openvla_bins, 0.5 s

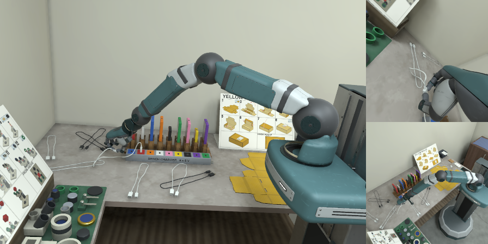R -286 126 1303, -8 84 54, -93 -26 27, 2, tips 18 34 106, 18 58 108, 7 45 62. Base. Camera 707, 10 -93 -37

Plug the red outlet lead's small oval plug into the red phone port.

129 120 125 98 156 154 0 128 129 128 128 128 128 128 128 128 128 128 128
